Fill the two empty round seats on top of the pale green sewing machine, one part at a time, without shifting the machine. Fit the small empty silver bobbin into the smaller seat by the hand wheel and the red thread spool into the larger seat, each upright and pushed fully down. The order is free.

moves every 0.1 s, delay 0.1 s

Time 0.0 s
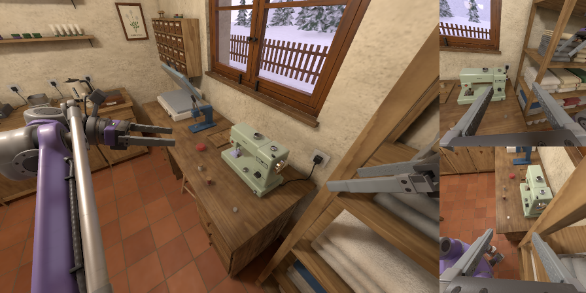C539 R562561296471580552591507541080e524564205 L470565335591530528535477409080e472560233

hold
L504509501499499502500
L510522502499498504495
L516535504498497507500
L521546505497497509496
L523552505496496511500
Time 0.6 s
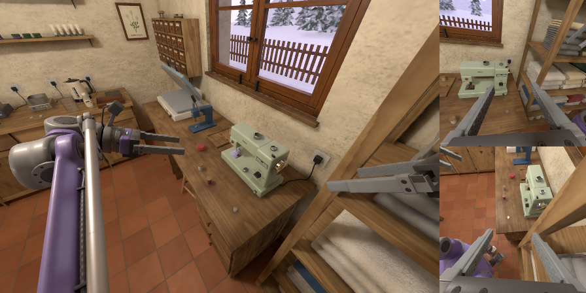C539 R562561296471580552591506541080e524564205 L475576336588537530540477411071e473560229

L523553505496495511497
L522553505497495511500
L522553505497496511497
L523552505496496511500
L523552506496496511497
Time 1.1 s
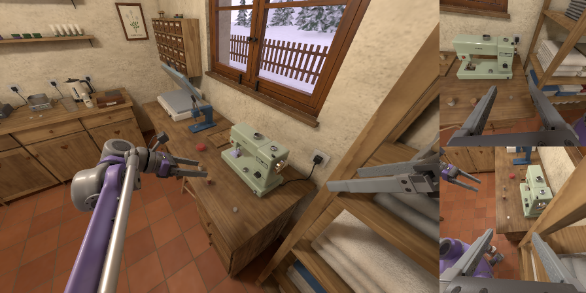C539 R562561296471580552591506541080e524564205 L488605339576556533551480416065e471562220

L522552506497495511500
L522552505497495511497
L522551504496496511500
L522551505496496511497
L522552505497496511500
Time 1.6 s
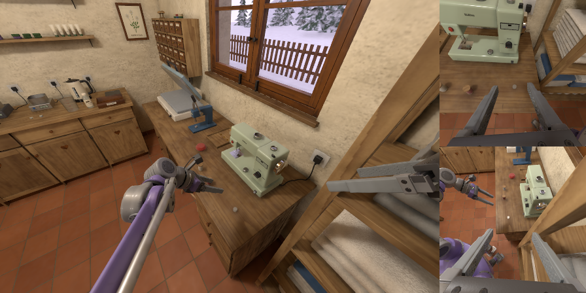C539 R562561296471580553591506541080e524564205 L500634342561572534561486422056e463561220

L522552505497496511497
L522551505496495511500
L522551505496495511496
L522551504496496511500
L521551504496496510500
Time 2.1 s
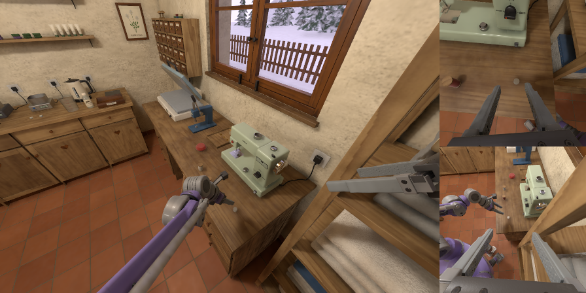C539 R562561296471580553591506541080e524564205 L513662345542584533569494428049e460559238

L518544504497496509500
L515534503498497508500
L509521501498498505500
L503508500
L500501500
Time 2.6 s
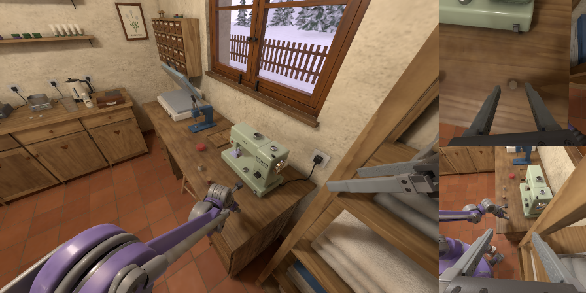C539 R562561296471580552591506541080e523564204 L520681347529591531574500432049e468562258

hold
L500500500500501500487
L502507502
L504517505500500500486
L505520506
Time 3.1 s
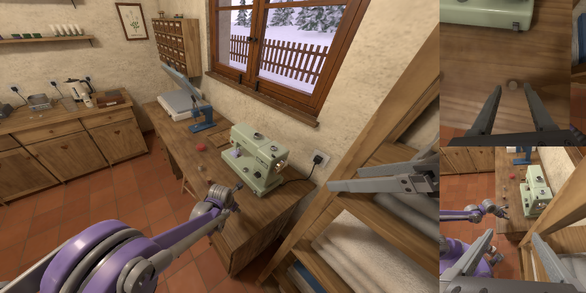C539 R562561296471580552591506541080e524564205 L521683347529591531573500432038e469562260

L504514504
L502507502
hold
hold
L500500500500500500465
hold
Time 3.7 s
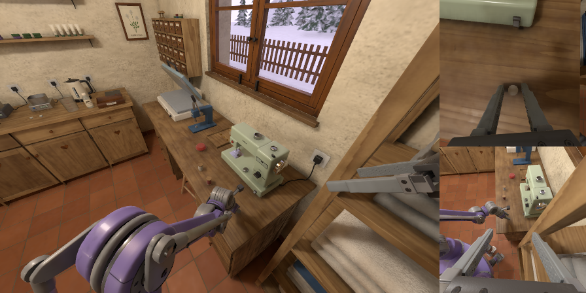C539 R562561296471580552591506541080e524564205 L522688349529591531573500432035e472565266

hold
hold
hold
hold
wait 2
L500487500
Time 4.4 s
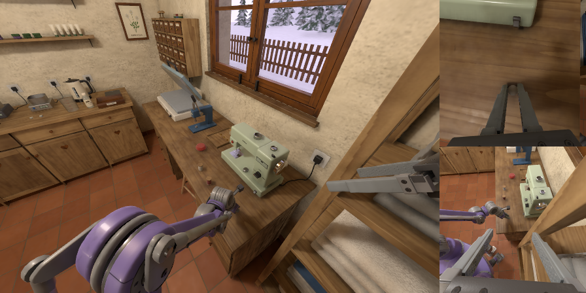C539 R562561296471580552591506541080e524564205 L522688349529591531573500432019e472565266

L501472501
L503459503
L505452505500501500500
L506449507
L508448509501501499500
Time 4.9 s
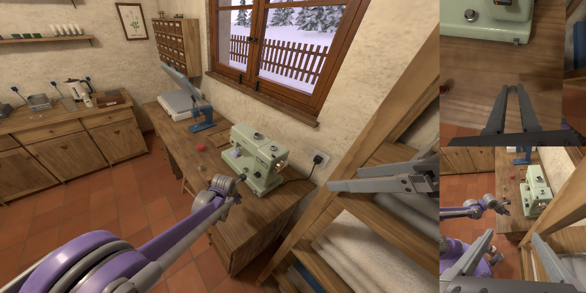C539 R562561296471580552591506541080e524564205 L524669351529591530573500431019e467561256

L509448510501502499500
L510449510500502500500
L511449511500502500500
L512450512
L515452515
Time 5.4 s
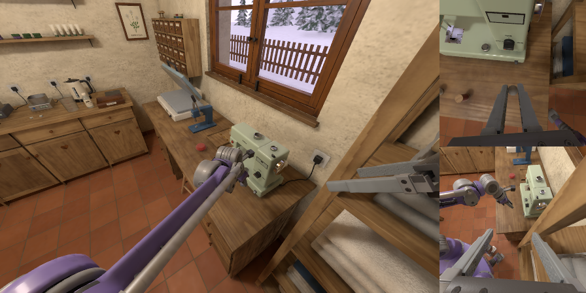C539 R562561296471580552591506541080e524564205 L529641356530591529570500429019e463560248

L519454518500502500500
L524458522
L529463525501502499500
L533470529501502499500
L536476531500502500500
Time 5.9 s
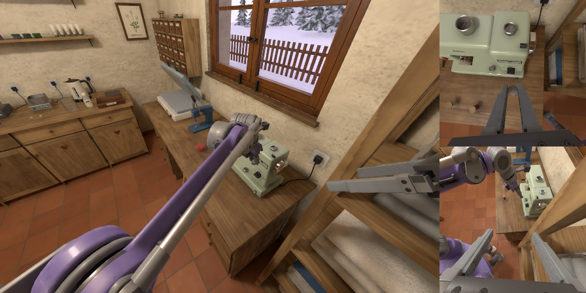C539 R562561296471580552591506541080e524564205 L541618367531591529568500427019e469562257

L538483532500502500500
L538488532501502499500
L532493527
L523497519
L512499510
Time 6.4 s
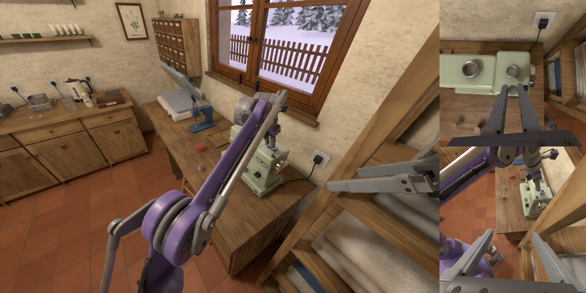C539 R562561296471580552591506541080e523564204 L559611383531591528566500425019e484574279

hold
hold
hold
L508504507
L515507514
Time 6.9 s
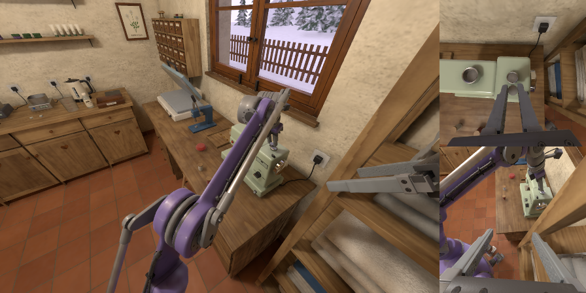C539 R563561296471580552591506541080e524564205 L561611385532591528566500425019e487577283

L515509513
L510509509
L504509504
L501509501
L500508500
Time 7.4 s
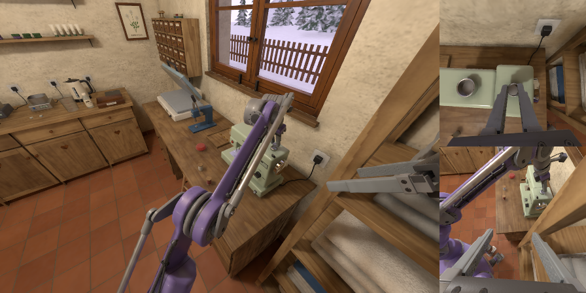C539 R562561296471580552591506541080e524564205 L567616390532591528566500425019e493584290

L500508500
L500507500
L500507500
L501506500
L501506501
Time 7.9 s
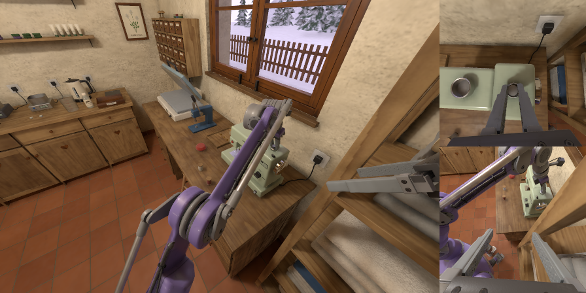C539 R562561296471580552591506541080e524564205 L567620390532590528566500425019e491582288

hold
hold
L501503501
L501501500499501500511
hold
L501501500499500500500
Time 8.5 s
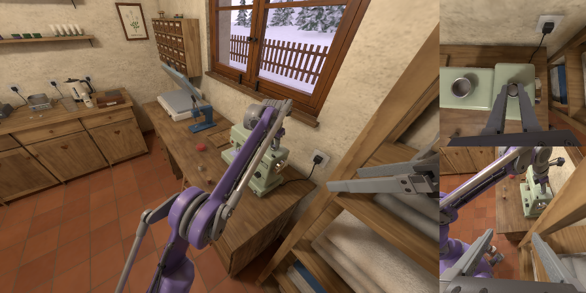C539 R562561296471580552591506541080e524564205 L567620390532590528566501425019e491582288

hold
L504500497
L504495498
L505490498
L502492499
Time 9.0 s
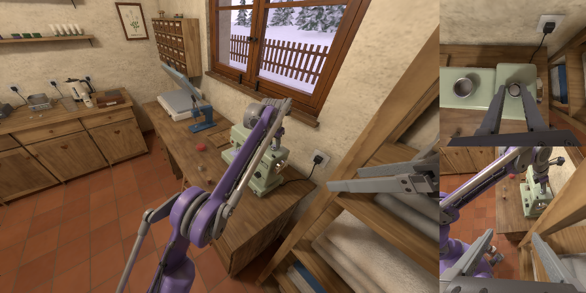C539 R562561296471580552591506541080e524564204 L567619390532591528566500425030e492584289

L500496500
hold
hold
L500500500500500500470
hold
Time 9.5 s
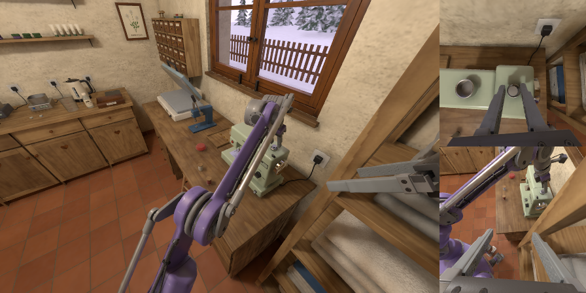C539 R562561296471580552591506541080e524564205 L567616390532591528566500425030e493585290

hold
hold
L500501500
L500504500
L500506500
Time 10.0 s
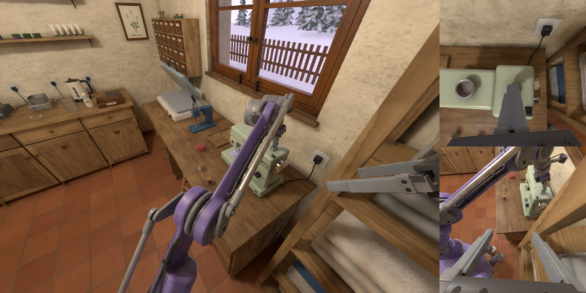C539 R562561296471580552591506541080e524564205 L567616390532591528566500425000e493585290

L500508500
L501510502
L502512502
L501513502
L501514502
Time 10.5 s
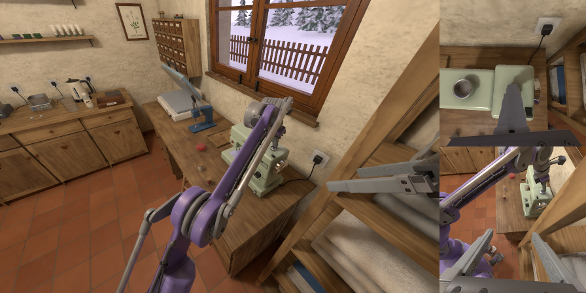C539 R562561296471580553591506541080e524564205 L567618391532590529566500425000e492583289

hold
hold
L500507501
L498499500
L493488497
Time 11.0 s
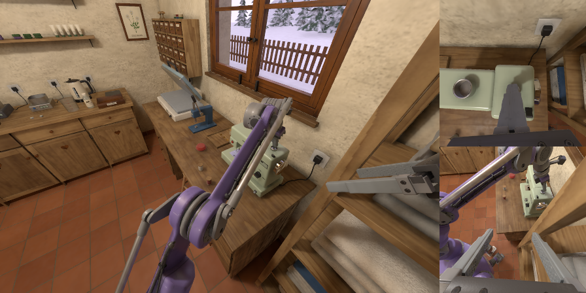C539 R562561296471580552591506541080e524564205 L567618391533590529566500425000e492583289

L484478494500499500510
L469479493501497499500
L455486494502496499519
L448495496502495498500
L446502497502494498510
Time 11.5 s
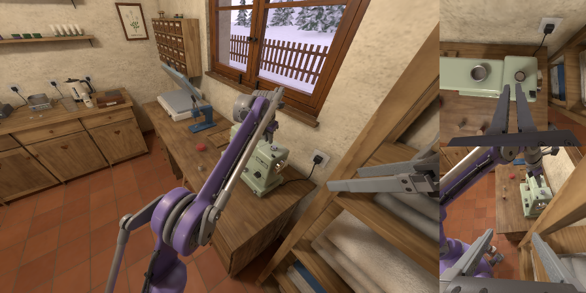C539 R562561296471580552591507541080e524564205 L555610388532590531569501427017e484575282

L447509498503494498500
L448514498503493498507
L451521498503493499500
L455528499502493499505
L460535499502494498500
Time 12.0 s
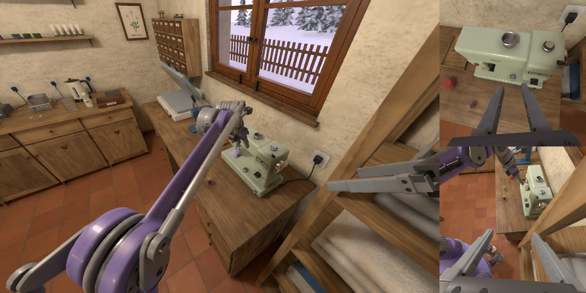C539 R562561296470580552591507541080e524564205 L526616386532586540577501436034e469564264

L464540500503494498504
L468543500503494499500
L470545499502494499504
L471545499502494498500
L471545499502493498504
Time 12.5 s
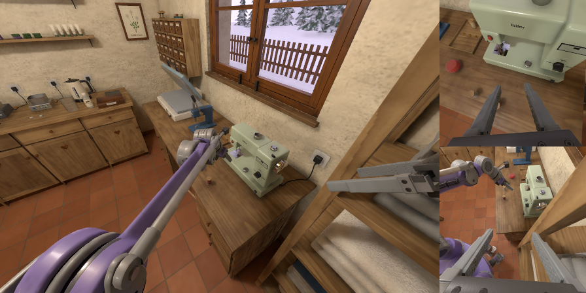C539 R562561296471580552591506541080e524564205 L507637386530583547584501445047e465561258

L470545500502493499500
L470545500502494499504
L471545499502494498500
L472543499502494498500
L477536499502495499500
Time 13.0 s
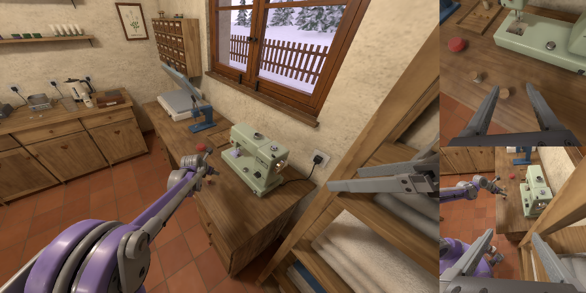C539 R562561296471580553591506541080e523564205 L491662385527579555590500456055e464563263

L483526500501497500500
L491514500
L497504500500499500503
L500500499
hold
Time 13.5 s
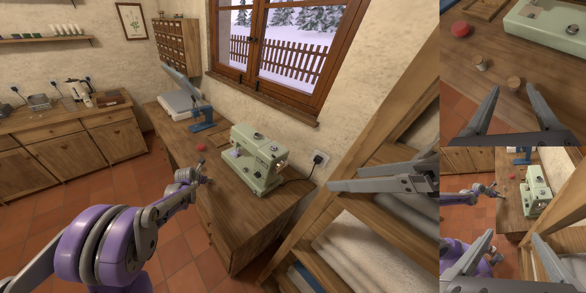C539 R562561296471580552591506541080e524564205 L483674385525578558592500461058e464565269

hold
hold
L503508506500500500493
L506516512500500500488
L508519514
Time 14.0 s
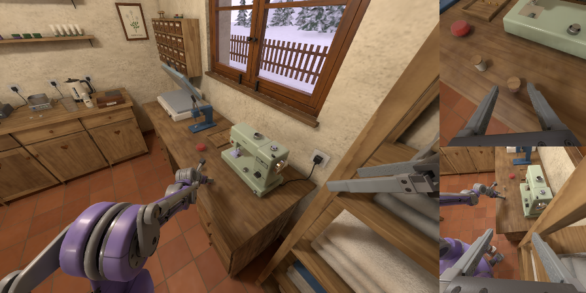C539 R562561296471580553591506541080e524564205 L484676387525578558592500461052e464566271

L507517513
L505513509
L503507505
L501503502
L500501501
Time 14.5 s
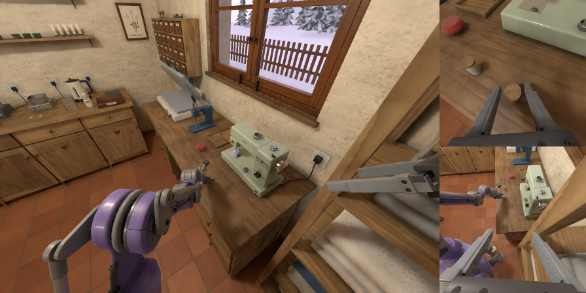C539 R562561296471580552591506541080e524564205 L487683391525578558592500461046e465570280

hold
L500500500500500500460
L500500500500500500460
L500500500500500500460
L500500500500500500460
L500500500500500500470
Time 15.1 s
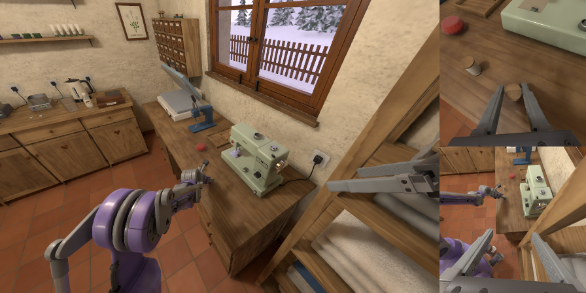C539 R562561296471580552591506541080e524564205 L487683392525578558592500461035e465571281

hold
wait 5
L501487500
L502473500500501500500
L506460500500502500500
L511453502500503500500
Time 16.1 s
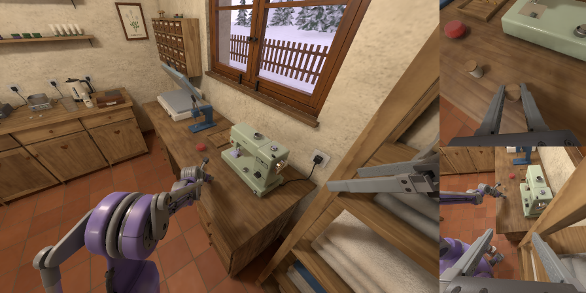C539 R562561296471580552591506541080e524564204 L487677392525578558592500460029e465568276

L516451503500503500500
L520452504501504500500
L521452504501505500500
L521452504500505499500
L521452504500505499500
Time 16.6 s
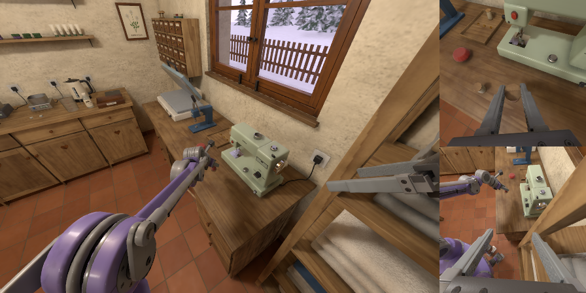C539 R562561296471580552591506541080e524564205 L496651393528578556589500454029e465563264

L522452505501505500500
L523453505501505500500
L525455505500505499500
L529457505500505499500
L533461507501505500500
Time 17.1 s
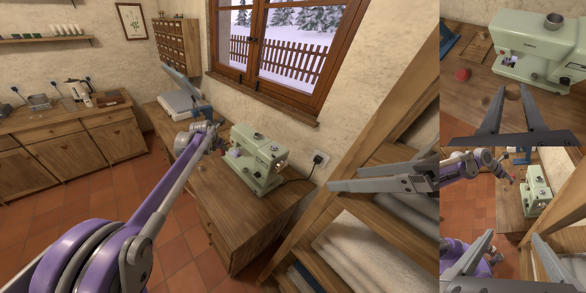C539 R562561296471580552591506541080e524564205 L508625396534578552584500446029e466563262

L539467508501506500500
L544472509500506499500
L547479510500505499500
L546485510501505500500
L539491508501504500500
